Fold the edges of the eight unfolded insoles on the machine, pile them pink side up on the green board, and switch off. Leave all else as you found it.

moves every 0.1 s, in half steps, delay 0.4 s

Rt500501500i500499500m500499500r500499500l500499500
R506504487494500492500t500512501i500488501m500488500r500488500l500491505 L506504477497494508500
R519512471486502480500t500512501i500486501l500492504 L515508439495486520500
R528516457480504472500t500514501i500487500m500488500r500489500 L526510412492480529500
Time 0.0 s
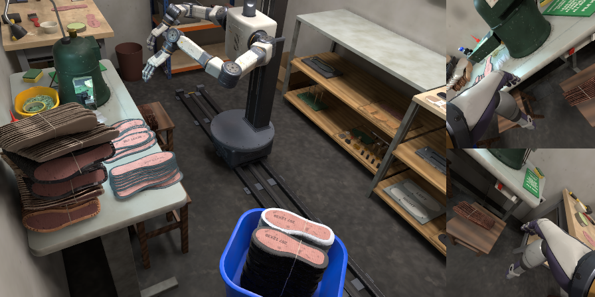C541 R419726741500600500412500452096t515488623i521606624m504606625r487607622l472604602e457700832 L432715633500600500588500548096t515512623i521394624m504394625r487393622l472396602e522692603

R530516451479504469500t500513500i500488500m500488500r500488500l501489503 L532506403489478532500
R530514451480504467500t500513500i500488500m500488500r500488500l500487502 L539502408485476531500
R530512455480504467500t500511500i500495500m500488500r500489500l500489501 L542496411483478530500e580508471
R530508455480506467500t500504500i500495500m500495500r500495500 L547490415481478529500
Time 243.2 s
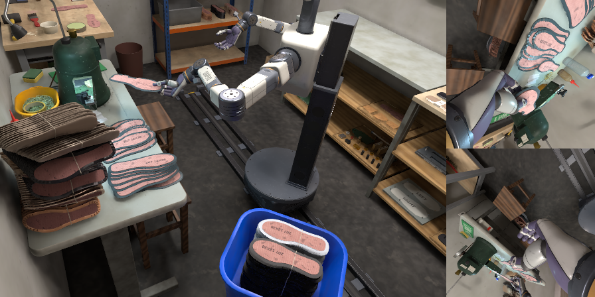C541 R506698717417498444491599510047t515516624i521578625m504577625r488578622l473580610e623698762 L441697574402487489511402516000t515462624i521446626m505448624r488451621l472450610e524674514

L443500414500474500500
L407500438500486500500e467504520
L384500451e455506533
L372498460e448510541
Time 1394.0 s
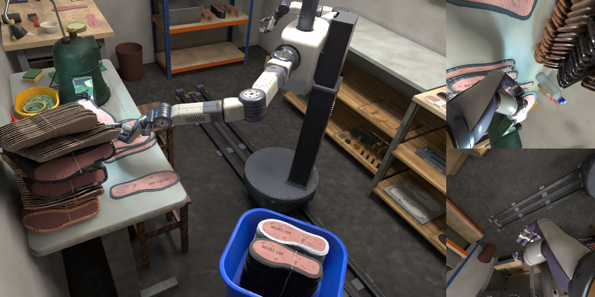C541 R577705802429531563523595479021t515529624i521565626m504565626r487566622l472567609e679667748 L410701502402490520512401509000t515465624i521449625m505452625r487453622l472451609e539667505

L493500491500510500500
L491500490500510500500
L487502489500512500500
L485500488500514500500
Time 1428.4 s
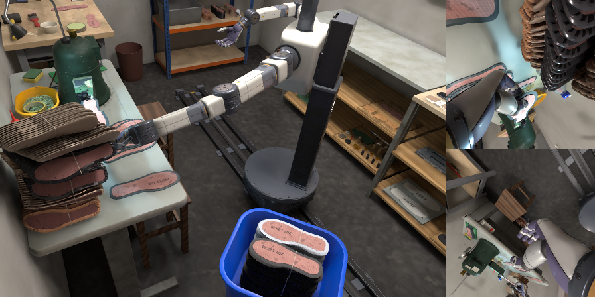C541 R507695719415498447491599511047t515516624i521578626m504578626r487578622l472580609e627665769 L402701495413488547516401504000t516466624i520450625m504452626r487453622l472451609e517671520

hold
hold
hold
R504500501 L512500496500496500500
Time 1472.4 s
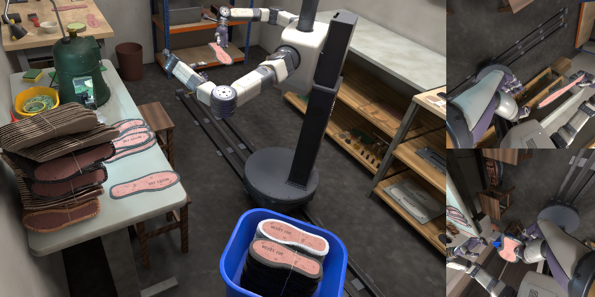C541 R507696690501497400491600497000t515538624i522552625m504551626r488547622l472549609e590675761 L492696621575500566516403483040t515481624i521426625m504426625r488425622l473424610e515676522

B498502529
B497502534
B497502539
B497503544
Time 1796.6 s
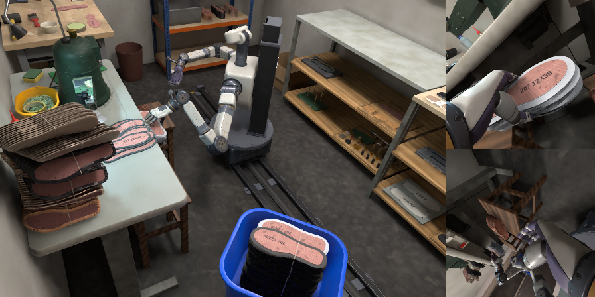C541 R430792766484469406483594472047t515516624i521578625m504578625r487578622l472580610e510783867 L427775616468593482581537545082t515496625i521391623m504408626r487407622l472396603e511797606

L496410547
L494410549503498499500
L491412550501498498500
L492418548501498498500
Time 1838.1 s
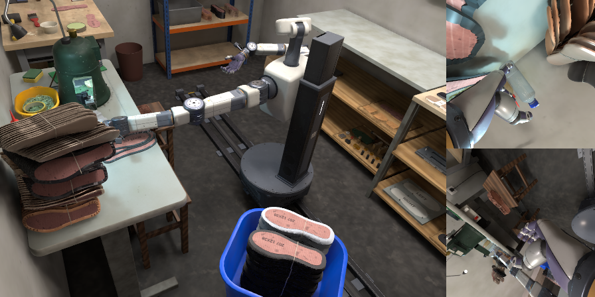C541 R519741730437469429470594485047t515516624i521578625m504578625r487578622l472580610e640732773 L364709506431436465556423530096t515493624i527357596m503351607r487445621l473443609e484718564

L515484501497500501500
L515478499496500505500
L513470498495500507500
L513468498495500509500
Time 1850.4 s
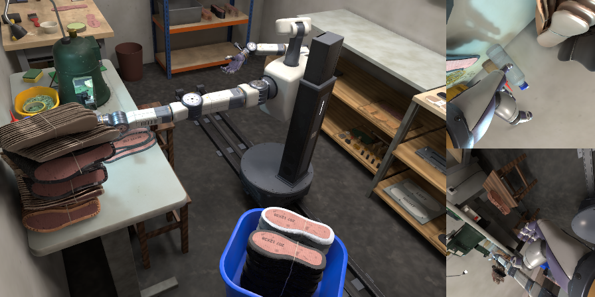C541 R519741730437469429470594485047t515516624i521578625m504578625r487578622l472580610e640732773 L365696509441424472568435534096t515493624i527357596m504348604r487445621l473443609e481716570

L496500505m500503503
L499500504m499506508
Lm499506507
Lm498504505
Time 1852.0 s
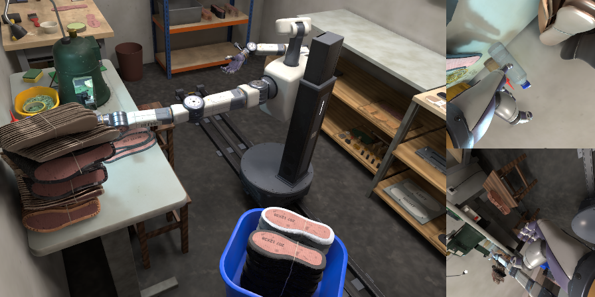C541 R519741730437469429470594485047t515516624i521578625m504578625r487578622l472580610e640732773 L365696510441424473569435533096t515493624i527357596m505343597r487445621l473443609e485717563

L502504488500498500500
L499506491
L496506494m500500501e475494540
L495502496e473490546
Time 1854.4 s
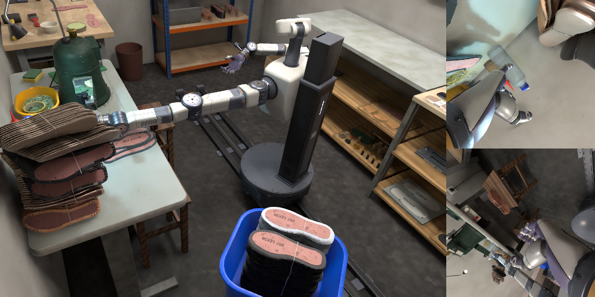C541 R519741730437469429470594485047t515516624i521578625m504578625r487578622l472580610e640732773 L364697510440424473568435534096t514493624i527357596m505347603r487445621l473443609e481716570

L501502504m500497495e513506475
L503500503m500501500
Re501494498 L505500504m500506507e520516467
L508496503m500504506e520516467
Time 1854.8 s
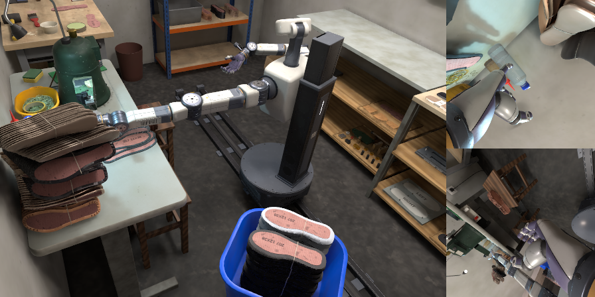C541 R519741730437469429470594485047t515516624i521578625m504578625r487578622l472580610e640732773 L364697511440424474568435533096t515493624i527357596m504344599r487445621l473443609e482716569

Re500506500 L511496504e525520460
L516490503
L525488502500498500500
L529488502501498498500
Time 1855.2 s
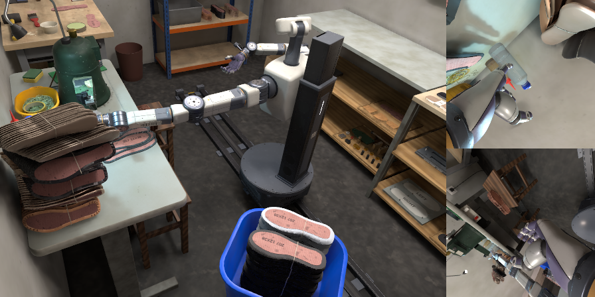C541 R519741730437469429470594485047t515516624i521578625m504578625r487578622l472580610e640731773 L364697512440424474568435533096t515493624i527357596m504345599r487445621l473443609e484717565

L533490503
L535488502501498496500
L536488500
L530490500501498498500
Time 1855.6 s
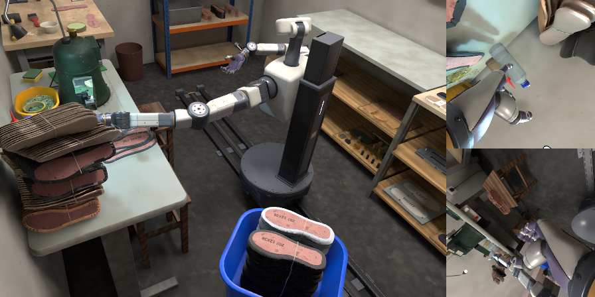C541 R519741730437469429470594485047t515516624i521578625m504578625r487578622l472580610e640732773 L367696512440424473568435533096t515493624i527357596m504347602r487445621l473443609e490719556

L517494500
hold
hold
hold
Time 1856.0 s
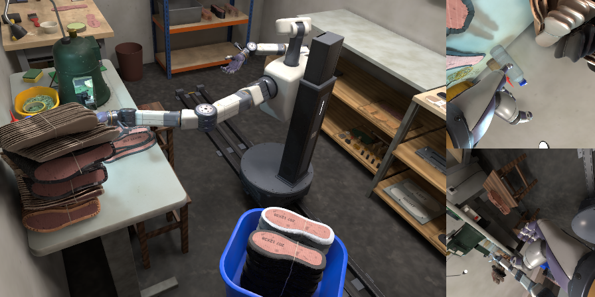C541 R519741730437469429470594485047t515516624i521578625m504578625r487578622l472580610e640732773 L375693512439426472566433534096t515493624i527357596m504347602r487445621l473443609e500711545

L532490507503500499500
L561482513
L584474514501502496500
L583474516i500500501
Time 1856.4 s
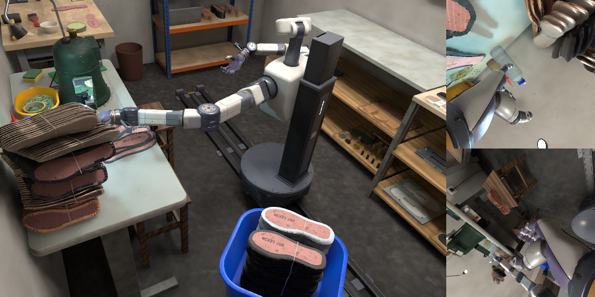C541 R519741730437469429470594485047t515516624i521578625m504578625r487578622l472580610e640732773 L376693512439426472566433534096t515493624i527357596m504347602r487445621l473443609e501711544

L581478518501502496500
L579478517503502497500
L585476519503504497500
L588476522503504499500
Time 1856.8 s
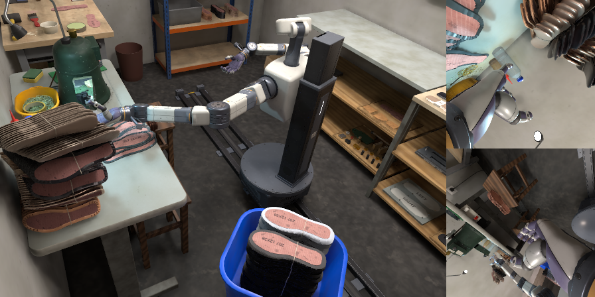C541 R519741730437469429470594485047t515516624i521578625m504578625r487578622l472580610e640732773 L388689515437427471565431533096t515493624i527356596m504347602r487445621l473443609e511703538

L594476528501506498500
L599476532501508498500
L604476536501510498500e607468491
L607476539501512498500e609476496
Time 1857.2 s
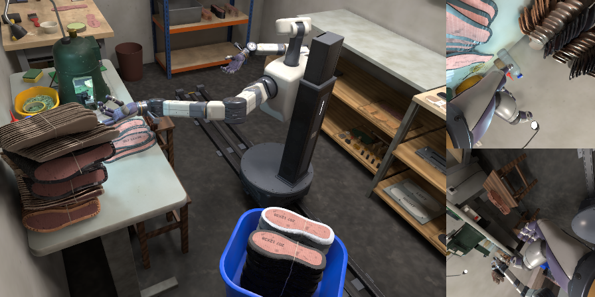C541 R519741730437469429470594485047t515516624i521578625m504578625r487578622l472580610e640732773 L404685519435430471564429530096t515493624i527357597m504347602r487445621l473443609e527692532

L607478539501512498500
L605478539501512498500e614500502
L592480534501510498500e596572480
L577482529501508498500e570642463
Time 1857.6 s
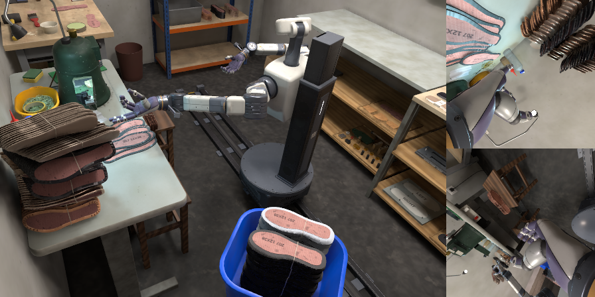C541 R519741730437469429470594485047t515516624i521578625m504578625r487578622l472580610e640732773 L426680526432431475564427525096t515493624i527357597m504347602r487445621l473443609e552682529

L567486526500508500500e542678464
L573484528500510500500e522690480
L580480532500510500500e501686496
L572482529501510498500e487650508
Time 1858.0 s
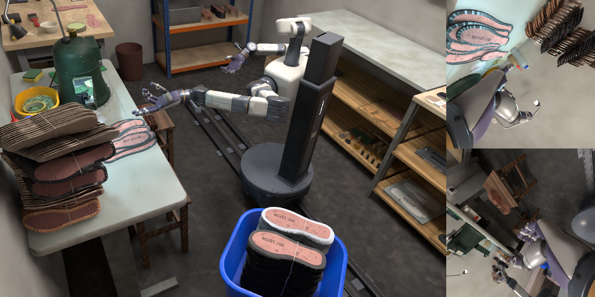C541 R519741730437469429470594485047t515516624i521578625m504578625r487578622l472580610e640732773 L443677533429433479564426521096t515493624i527357597m504347602r487445621l473443609e568685528

L543490517e487584508
hold
hold
hold
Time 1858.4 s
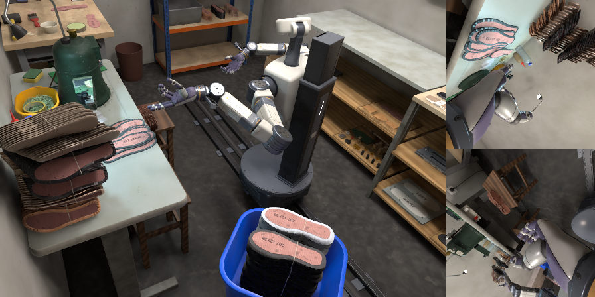C541 R519741730437469429470594485047t515516624i521578625m504578625r487578622l472580610e640732773 L458674539427433483565425517096t515493624i527357597m504347602r487445621l473443609e573720524

hold
hold
hold
hold
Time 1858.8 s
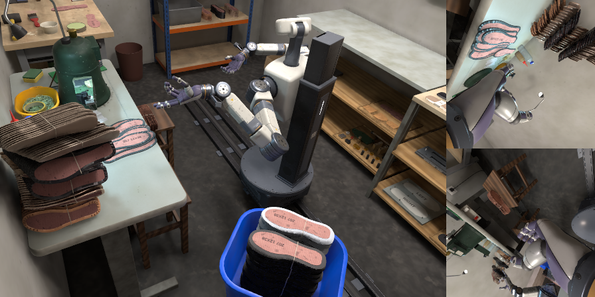C541 R519741730437469429470594485047t515516624i521578625m504578625r487578622l472580610e640732773 L461673540427434484564425516096t515493624i527357597m504347602r487445621l473443609e572731525

hold
hold
hold
hold
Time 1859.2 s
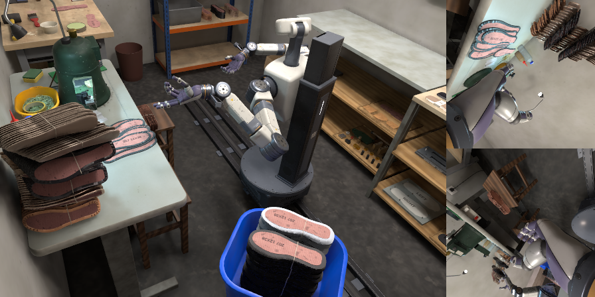C541 R519741730437469429470594485047t515516624i521578625m504578625r487578622l472580610e640732773 L461673540427434484564425515096t515493624i527357597m504347602r487445621l473443609e572731525

hold
hold
hold
hold
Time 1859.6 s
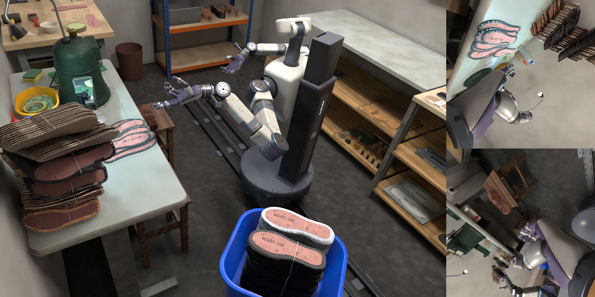C541 R519741730437469429470594485047t515516624i521578625m504578625r487578622l472580610e640732773 L461673540427434484564425515096t515493624i527357597m504347602r487445621l473443609e572731525

done
